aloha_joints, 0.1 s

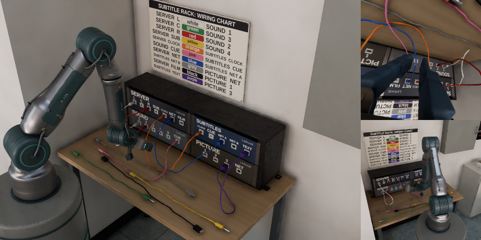R joints 27 39 139 -32 -47 11, 520 -145 129, 75 5 -66, 5 99 13, 20. Torso joints 232. Base. Camera -738 -980 1170, 76 40 -52, 46 -89 -1
[0.472, 0.683, 2.421, -0.550, -0.813, 0.194, 0.22, 0.232, 0.000, 0.000, 0.000]

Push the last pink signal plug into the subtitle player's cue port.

[0.458, 0.663, 2.431, -0.736, -0.798, 0.219, 0.22, 0.232, 0.000, 0.000, 0.000]
